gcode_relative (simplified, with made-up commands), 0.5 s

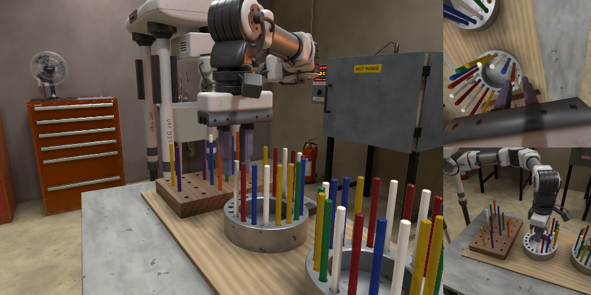R 785 -246 145, 0 0 -100, -4 -100 0, 22. Base. Camera 1190 -480 289, -86 45 -23, 46 89 -2

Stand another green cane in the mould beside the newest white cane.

G91 G1 X-39.7 Y17.9 Z54.3 A0.0 B-0.1 C-2.8 S22.5
